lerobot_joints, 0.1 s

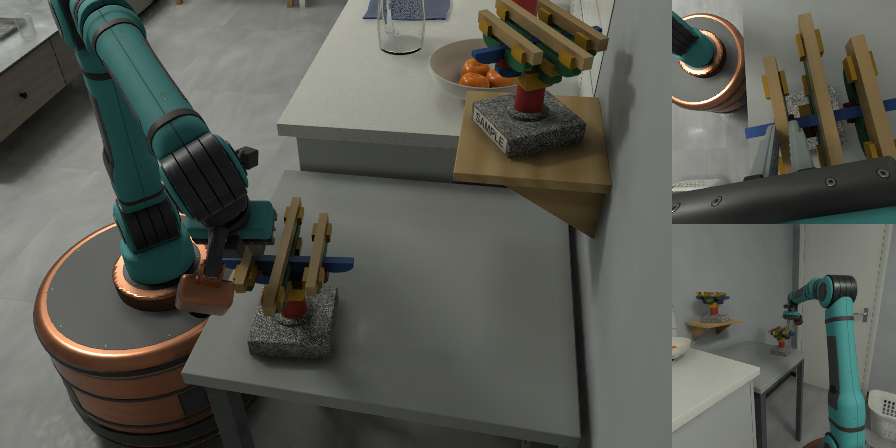R joints 52 11 87 15 102 36, 493 -464 179, -1 43 -90, 100 4 1, 13. Base. Camera 762 -1138 805, -15 76 -64, 99 14 -7
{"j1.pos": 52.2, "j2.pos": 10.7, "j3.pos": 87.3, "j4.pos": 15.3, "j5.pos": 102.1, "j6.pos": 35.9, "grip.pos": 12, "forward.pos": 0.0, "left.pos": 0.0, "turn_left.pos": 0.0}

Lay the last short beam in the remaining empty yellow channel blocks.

{"j1.pos": 52.2, "j2.pos": 10.7, "j3.pos": 87.4, "j4.pos": 15.3, "j5.pos": 102.0, "j6.pos": 35.9, "grip.pos": 0, "forward.pos": 0.0, "left.pos": 0.0, "turn_left.pos": 0.0}
